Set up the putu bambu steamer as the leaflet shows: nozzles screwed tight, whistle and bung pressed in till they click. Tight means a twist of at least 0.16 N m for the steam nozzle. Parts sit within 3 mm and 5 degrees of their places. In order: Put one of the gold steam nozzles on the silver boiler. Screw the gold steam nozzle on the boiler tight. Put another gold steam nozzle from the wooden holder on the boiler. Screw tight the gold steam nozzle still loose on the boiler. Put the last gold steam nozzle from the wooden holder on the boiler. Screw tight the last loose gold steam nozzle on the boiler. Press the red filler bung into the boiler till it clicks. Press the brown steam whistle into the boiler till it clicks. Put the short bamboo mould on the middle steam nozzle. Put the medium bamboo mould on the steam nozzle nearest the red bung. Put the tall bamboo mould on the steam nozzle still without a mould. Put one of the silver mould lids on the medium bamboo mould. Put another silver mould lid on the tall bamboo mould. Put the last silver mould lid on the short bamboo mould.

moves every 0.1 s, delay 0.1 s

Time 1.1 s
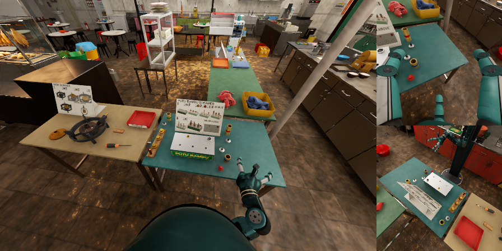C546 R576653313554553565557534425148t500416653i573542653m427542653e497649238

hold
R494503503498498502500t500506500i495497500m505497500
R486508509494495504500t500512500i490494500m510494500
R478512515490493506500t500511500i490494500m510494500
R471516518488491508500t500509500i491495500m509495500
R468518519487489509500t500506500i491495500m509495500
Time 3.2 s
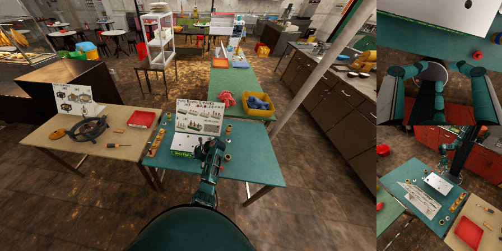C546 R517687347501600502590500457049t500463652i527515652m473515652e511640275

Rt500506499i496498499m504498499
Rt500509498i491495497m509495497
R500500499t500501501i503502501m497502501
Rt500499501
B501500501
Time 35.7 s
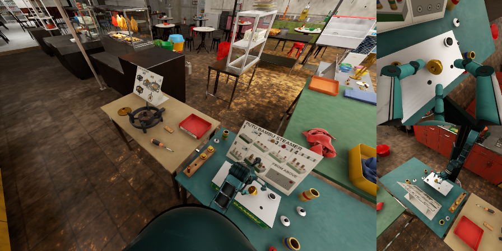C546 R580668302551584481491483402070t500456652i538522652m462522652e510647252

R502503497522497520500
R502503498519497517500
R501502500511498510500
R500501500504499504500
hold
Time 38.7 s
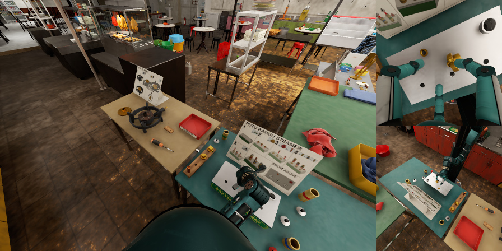C546 R571673308522596517496518402072t500456652i539522652m462522652e509648247

R495499504
R494500504
R494500504
R494500504
R494500504
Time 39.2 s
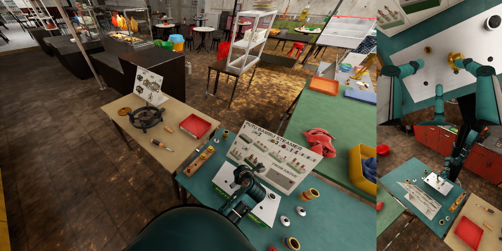C546 R568672310522596516496518402072t500456652i538522652m462522652e508648247

R495500504
R495500504
R495500504
R495497503
R497492502
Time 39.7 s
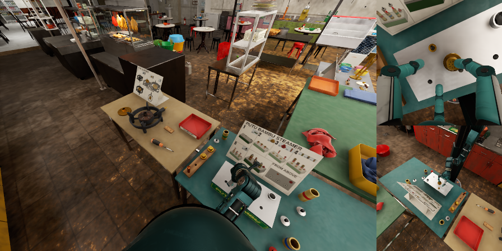C546 R565672312522596516496518402071t500456652i538522652m462522652e507648247

R500487500
R502486498
R502491498
hold
hold
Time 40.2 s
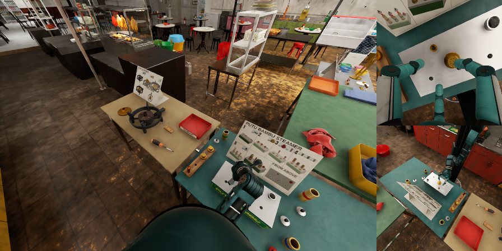C546 R565667312522596517496518402071t500456652i538522652m462522652e508648248

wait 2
R500498500
R500493500e500493500
R500486500e500485500
R500480500e500480500
R500475500e502479501
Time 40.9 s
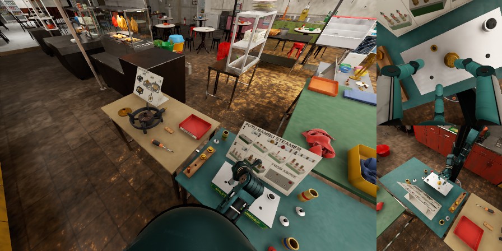C546 R566667312522596517496518402071t500456652i538522652m462522652e509648248

R500474500e502479502
R500478500e501479501
R500479500e500479500
R500479500e500479500
R500479500e500479500
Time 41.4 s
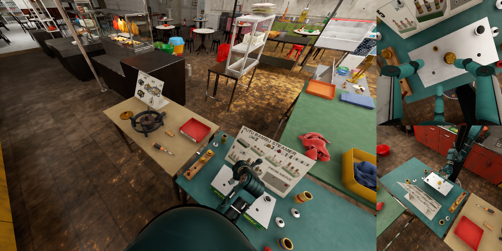C546 R566666312522596517496518402071t500456652i538522652m462522652e509648249

R500479500e500479500
R500480500e500479500
R500480500e500479500
R500480500e499479500
R500483500e498479499
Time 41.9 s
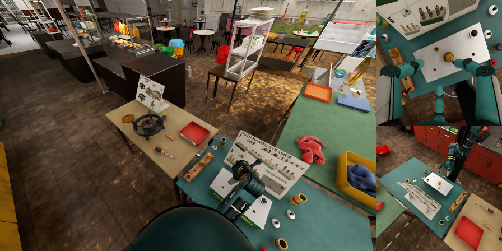C546 R566666312522596517496518402071t500456652i538522652m462522652e509648249

R500489500e497483498
hold
hold
hold
hold
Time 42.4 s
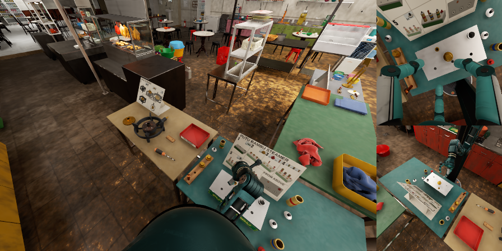C546 R566668312522596517496518402071t500456652i538522652m462522652e509648248

R503508504t500501500i499500500m501499500
R507518507499498500500t500506500i494497500m506497500
R509523509495487501500t500512500i490494500m510494500
R510523509490476503500t500511500i490494500m510494500
R511524509489470505500t500504500i495497499m506497499
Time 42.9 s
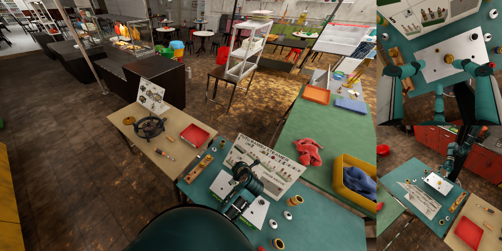C546 R568674315520597515503515401061t500461652i534519652m466520653e511647250

R511524509489468506500t500501500i499500500m501499500
R511524509490468507500t500502500i498499500m503498500
R510523509492470507500t500508498i490494497m510494497
R508522508495477506500t500501500i499499500m502499500
R506519507497486504500t500499501m498501501
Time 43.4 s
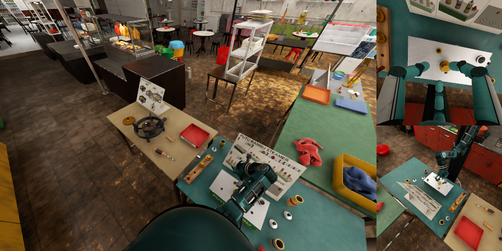C546 R573687319504600503556500417043t500469652i526515652m475515652e529640263

R504511503498494502500
Ri502501501
hold
R499500500
B499500500
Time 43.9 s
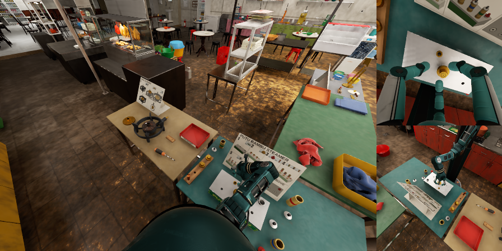C546 R575692321500600500566500425046t500468653i527516652m473516653e534636267

B490500500
B476500500
B466500500
B467500500
B478500500
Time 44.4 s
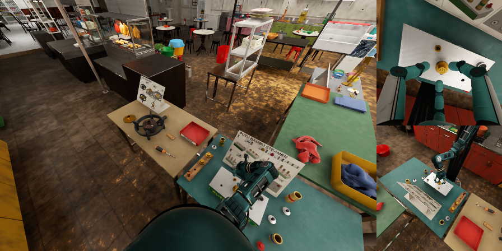C546 R575693320500600499566499425046t500468653i527516652m473516653e534635265

hold
hold
R501504509499499500500
hold
hold
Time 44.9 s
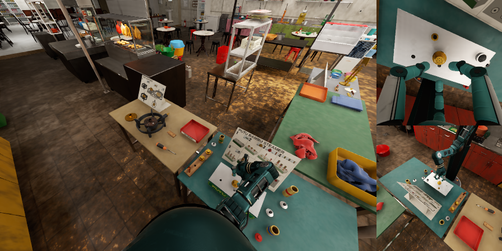C546 R575693320500600500566500425046t500468653i527516652m473516653e534635265

hold
hold
hold
hold
hold
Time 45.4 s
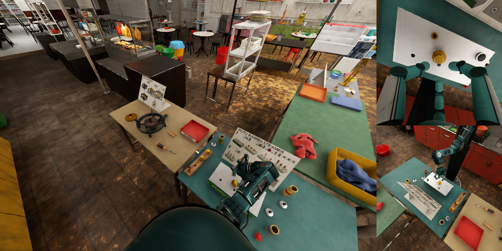C546 R575692321500600500567500426046t500468653i527516652m473516653e534636268

R500509500
R500517499
R499521499
R500519501
R500513502
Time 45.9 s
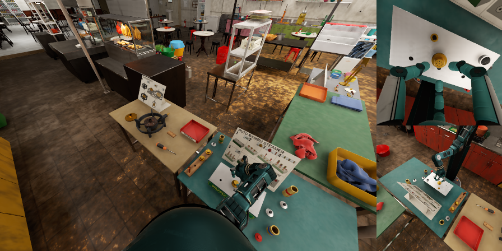C546 R575698321500600500567500425046t500468653i527516652m473516653e535635268

hold
hold
R500499499500500500500
hold
hold
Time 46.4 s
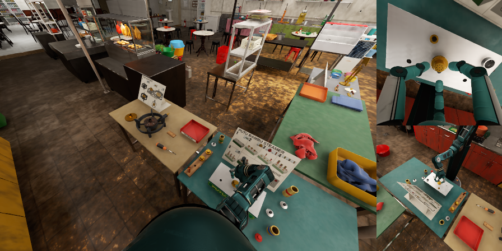C546 R575702321500600500567500426046t500468653i527516652m473516653e535635268

hold
R500507500t500504500i498499500m503498500
R500514499t500503499i497498499m504498499
R500517499t500508497i491495497m510494496
R500516500t500502500i499499500m502499500
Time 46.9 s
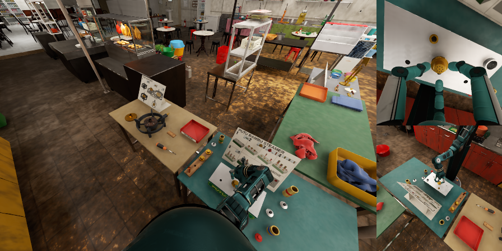C546 R575705321500600500567500426042t500471653i526515652m475515653e535635268

R500510500t500505499i495497499m506497498
Rt500497502i503502502m496502502
Rt500498501i502501501
Rt500497501
hold
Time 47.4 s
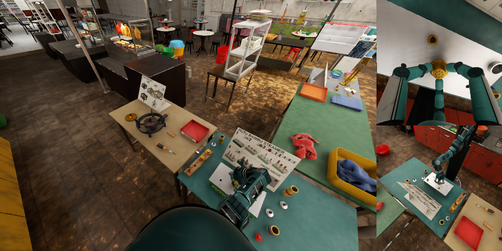C546 R575709321500600500567500426036t500473652i523513652m478513652e536634269

Rt500504500i497498500m503498500
Rt500505500i496498500m504497500
Rt500505500
Rt500505500i496498500m504497500
Rt500502499i498499499m502499499
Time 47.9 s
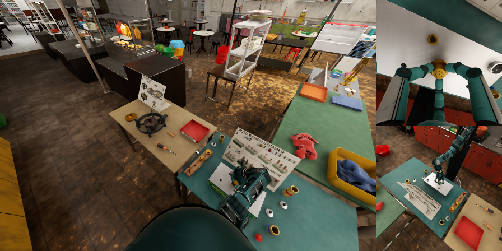C546 R575709321500600500567500426029t500478653i520512652m480512653e536634269

Rt500506497i493496497m508496496
Rt500509496i489494495m512493494
Rt500510495i488493494m513492493
Rt500510496
hold
Rm512493494
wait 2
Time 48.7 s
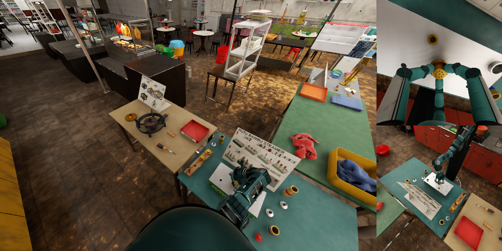C546 R575709321500600500567500426026t500479652i518511651m481511652e536634269

R500492500
R499484499500499500500
R498479494500493500500
R496480487500488500500i488493494m513492494
R494485480500485500500t500512495i486492493m515491493
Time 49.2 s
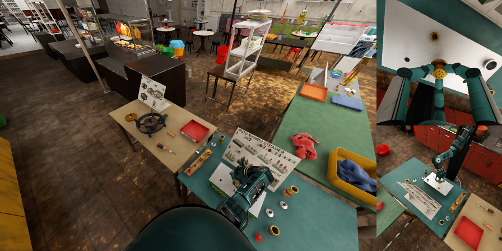C546 R574702319500600500572500430026t500479652i518511651m481511652e535635267

R493493475499485500500t500513494i485491492m517490491
R494501479499490500500t500514493i484491491
R495507486500494501500m518490490
R498506493
hold
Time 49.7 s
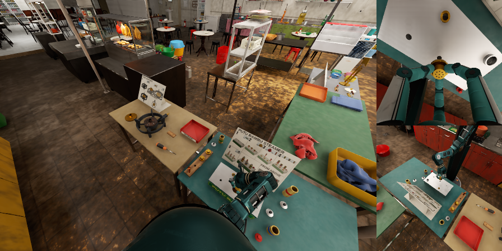C546 R571701309500600500584500445025t500479652i518510651m481511652e532638263

R500500500499500500500
hold
hold
R501505506
R502511510
